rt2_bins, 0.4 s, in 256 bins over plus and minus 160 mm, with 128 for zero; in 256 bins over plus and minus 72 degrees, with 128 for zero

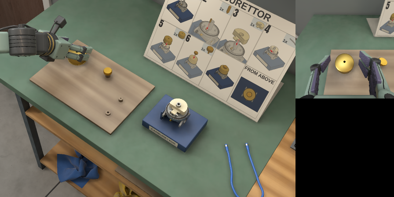R 758 -69 66, 70 -24 -67, -33 -94 0, 80. Base. Camera -55 -486 1014, 59 12 -80, 29 -96 6

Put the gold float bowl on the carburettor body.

0 128 128 110 128 128 128 142 128 128 128
